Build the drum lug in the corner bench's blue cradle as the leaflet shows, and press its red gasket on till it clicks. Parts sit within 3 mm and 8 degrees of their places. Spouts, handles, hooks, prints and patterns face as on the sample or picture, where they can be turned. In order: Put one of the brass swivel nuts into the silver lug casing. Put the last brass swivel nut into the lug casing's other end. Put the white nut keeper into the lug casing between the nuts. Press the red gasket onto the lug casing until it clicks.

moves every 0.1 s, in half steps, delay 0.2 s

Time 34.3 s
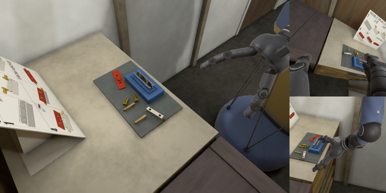C552 R557612342430564470435460565152t500408677i515590678m485590678e569468406

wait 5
R499496504498502498500t500501500i500499500m500499500
R494494511493506495500t500510500i500490500m500490500
R483492521488510490500t500512500i500488500m500488500
R475488531481516485500t500511499i500489499m500489499
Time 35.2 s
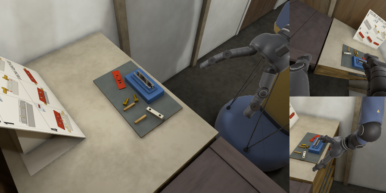C552 R557612342430565470436462567152t500409677i515589678m485589678e569468406

R465484545474522480500t500508499i500490499m500490499
R457482554471528475500t500507500i500489500m500489500e436500633
R453480557469530473500t500506500i500495500m500495500e448492645
R455478555469530473500t500506500i500495500m500495500e453500650
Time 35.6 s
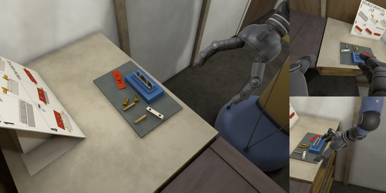C552 R550610350434568469442480579126t500424676i515573678m485573678e559467422

R457480554471532473500t500502500i500498500m500498500e450516657
R453480557471534473500t500507502i500489501m500489501e451528663
R451480557472534470500t500502500i500498500m500498500e460534665
R451478557472534470500t500502500i500498500m500498500e467538662
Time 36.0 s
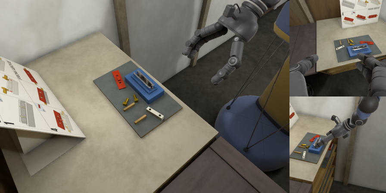C552 R541607361440573468459506591115t500430677i515567678m485567678e549467452

R453478555475534472500t500513500i500492500m500492500e477540650
R462482547478530477500t500500499i500502500m500502500e487540626
R470486538482524481500e495534600
R480490524490516488500e496526568
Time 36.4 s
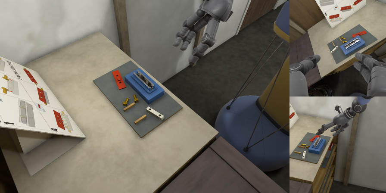C552 R530602374449579466490533594098t500439678i515560678m485560678e543473485

R486492515495510493500e495518541
R495496507497506496500
hold
R504498499
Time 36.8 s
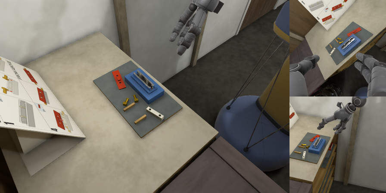C552 R525601379452581466504541591109t500433676i515565678m485565678e543478499

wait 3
R504496497
R506496497
R506496497
hold
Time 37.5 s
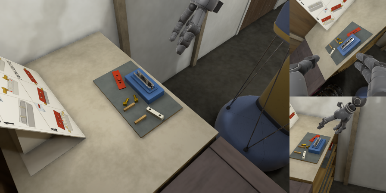C552 R525601379452581466504541591109t500433676i515565678m485565678e543478500

hold
R495502497504496497500t500504501i500498500m500498500
R487508494508490497500t500512501i500490500m500490500
R472516489511482494500t500512500i500489500m500489500
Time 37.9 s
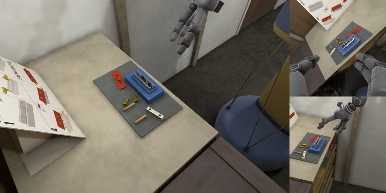C552 R525601379452581466504541591109t500433676i515565678m485565678e543478500

R456526483517474491500i500489500m500489500
R441536478524466486500t500504500i500489499m500489499e474536492
R432542473527462483500t500503500i500488494m500488494e472530470
R429544468527458483500t500505500i500488489m500488489e469534451
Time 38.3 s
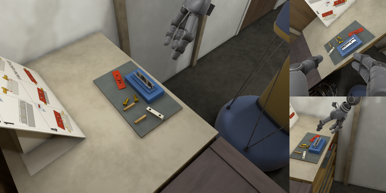C552 R520605377460586468494533594087t500445677i515554678m485554678e539483501

R428546470527456483500t500510494i500487484m500487484e457556442
R428546472528458485500t500512490i500490488m500490488e459554426
R428548474528460485500t500512486i500497493m500497493e467540402
R436548473526462487500t500511489i500502500m500502500e468548398
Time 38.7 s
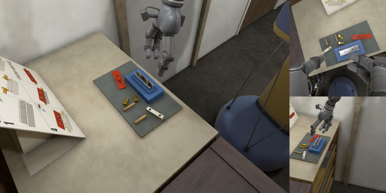C552 R505615371480595477469516594064t500451676i515538667m485538667e533490491

R445552475524466488500t500507498i500496498m500496498e470554400
R456556481519472491500t500496502i500498499m500498499e474556409
R465556484515478493500t500498498e475562429
R480558491510486496500t500502496i500499500m500499500e478562453
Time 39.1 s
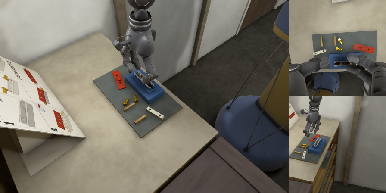C552 R491626366496600493445504583045t500466662i515534661m485534661e527500470

R491556497506494499500t500509495i500494498m500494498
R500552498t500502497i500501500m500501500
R504548497i500502501m500502501
R504538499
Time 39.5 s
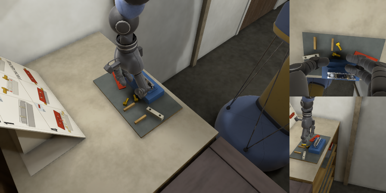C552 R486638364501600500436501577043t500465660i515531660m485531660e523510460

R502524500t500499500
R502510500
hold
hold
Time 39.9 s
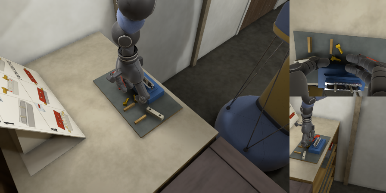C552 R486648364501600501436500577043t500466658i515532660m485532660e521515458

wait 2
R504500499
R508504497498500500500
R508510497
R506516497
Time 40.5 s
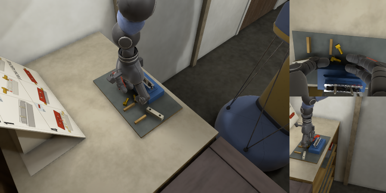C552 R486648364500600500436500577043t500466658i515532660m485532660e521516458

R504518497500500502500
R502518500
R502514500
R502510500
